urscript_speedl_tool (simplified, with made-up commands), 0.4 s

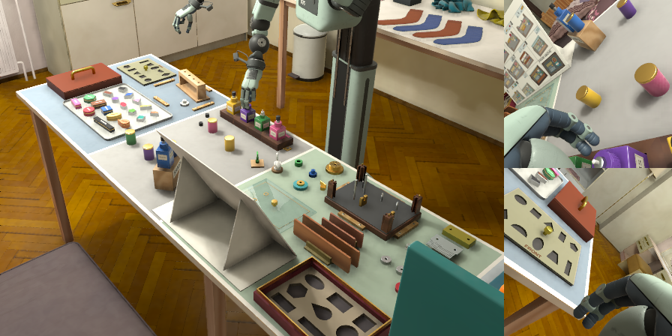R -302 826 2328, -9 100 -2, -93 -9 -34, 24, tips 12 21 105, 20 57 106, 5 58 106, -8 34 55. L -12 852 1680, 0 100 0, 26 0 96, 35, tips 12 -16 104, 20 -63 105, 6 -63 105, -8 -34 55. Base. Camera 942, 0 56 83, 100 0 0

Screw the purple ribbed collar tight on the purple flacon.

right: speedl(in_tool([0.001, 0.000, 0.000, 0.00, 0.00, 0.00]), a=5)
right: rq_move(177)
right: set_thumb([0.000, 0.000, 0.000])
right: set_index([0.000, 0.000, 0.000])
right: set_middle([0.000, 0.000, 0.000])
right: set_ring([0.000, 0.000, 0.000])
left: speedl(in_tool([-0.002, 0.000, 0.000, 0.01, 0.00, -1.82]), a=5)
left: rq_move(144)
left: set_thumb([0.000, 0.000, 0.000])
left: set_index([0.000, 0.000, 0.000])
left: set_middle([0.000, 0.000, 0.000])
left: set_ring([0.000, 0.000, 0.000])
set_base([0.000, 0.000, 0.000])
